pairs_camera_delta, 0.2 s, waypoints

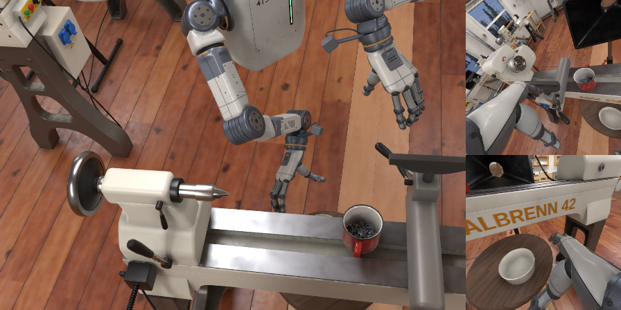R 202 121 1413, 47 85 23, -78 52 -34, 96, tips 15 -33 110, 21 126 111, 4 127 112, -13 127 108, -29 120 90. L 327 -103 1070, 14 59 79, -52 -64 57, 96, tips 15 12 123, 21 -106 124, 4 -106 125, -13 -107 122, -28 -104 102. Camera 2007, -14 -59 -79

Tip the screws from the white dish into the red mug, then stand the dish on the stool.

done
